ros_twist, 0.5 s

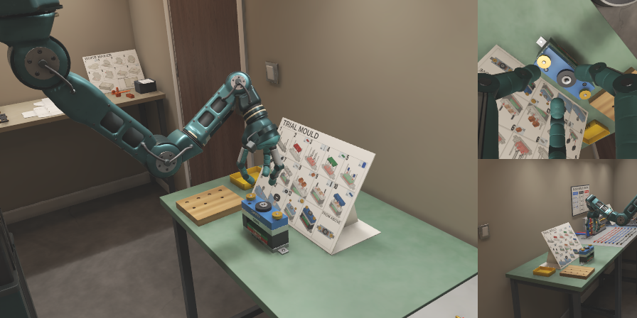R 543 -60 237, 0 0 -100, -26 97 0, 45, tips 0 -31 153, 27 16 152, -26 15 152. Base. Camera 17 -977 746, 41 82 -39, 88 -47 -7

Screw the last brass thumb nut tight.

finished: true
